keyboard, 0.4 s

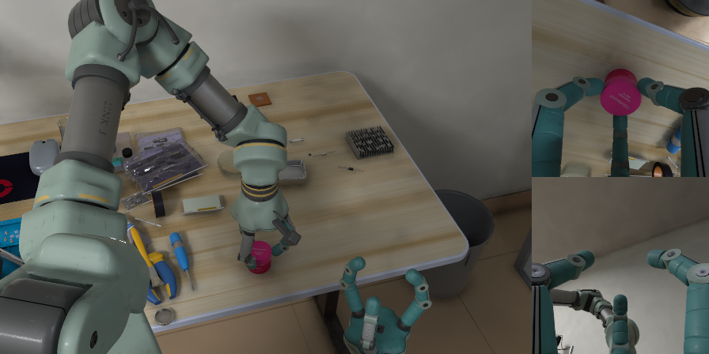R 163 677 511, -7 -99 12, 37 8 92, 65, tips 0 -40 147, 35 20 147, -35 20 147. L 4 868 726, 0 100 0, -42 0 -91, 42, tips 0 30 147, 25 -14 147, -25 -15 147. Camera 1661, 1 69 72, 100 -2 0

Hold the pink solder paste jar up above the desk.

L> r20 s1 x19 thumb 0 -23 -12 index -28 16 -20 middle 29 16 -20
